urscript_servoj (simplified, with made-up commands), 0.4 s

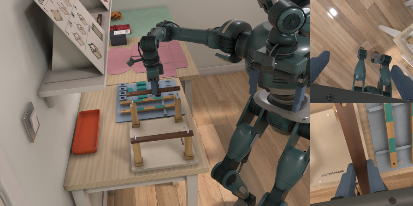R joints 93 71 -79 111 96 -102 76, 403 -340 176, -1 -1 -100, -57 -82 1, 21. L joints 145 33 -120 79 -48 103 -141, 450 214 398, 0 0 -100, 0 -100 0, 110. Torso joints 337. Base. Camera 1086 547 840, -51 -66 -55, -76 65 -8
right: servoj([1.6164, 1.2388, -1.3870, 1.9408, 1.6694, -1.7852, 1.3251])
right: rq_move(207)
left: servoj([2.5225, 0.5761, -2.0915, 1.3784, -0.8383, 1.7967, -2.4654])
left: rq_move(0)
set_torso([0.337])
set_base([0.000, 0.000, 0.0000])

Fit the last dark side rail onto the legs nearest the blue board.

right: servoj([1.6106, 1.1973, -1.3848, 1.9332, 1.6674, -1.7782, 1.3586])
right: rq_move(255)
set_base([0.000, 0.000, -0.0001])
